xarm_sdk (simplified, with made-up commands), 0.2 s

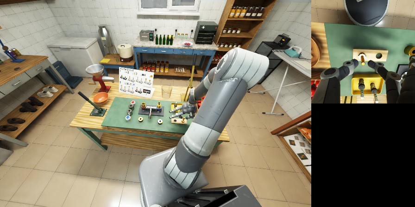R 408 -273 134, 3 7 -100, 41 91 8, 26, tips 0 -26 176, 30 125 157, 0 24 178, -30 125 157. Base. Head -19 49. Camera 14 131 897, 62 -21 -76, -33 -94 0
arm.set_servo_cartesian([408.4, -272.6, 133.7, 175.5, 0.0, 155.8])
arm.set_gripper_position(146)
arm.move_thumb(0.0, -25.8, 175.8)
arm.move_index(30.3, 124.5, 156.9)
arm.move_middle(0.0, 23.6, 178.0)
arm.move_ring(-30.3, 124.9, 156.8)
base.move(0.0, 0.0, 0.0)
head.move(-19.1, 49.0)

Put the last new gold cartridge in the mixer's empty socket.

arm.set_servo_cartesian([407.7, -272.5, 125.7, 175.6, 0.1, 155.7])
arm.move_thumb(0.0, -26.1, 175.7)
arm.move_index(30.3, 124.2, 157.0)
arm.move_middle(0.0, 23.1, 177.9)
arm.move_ring(-30.3, 125.6, 155.8)
base.move(0.1, 0.0, 0.0)
head.move(-19.0, 49.1)
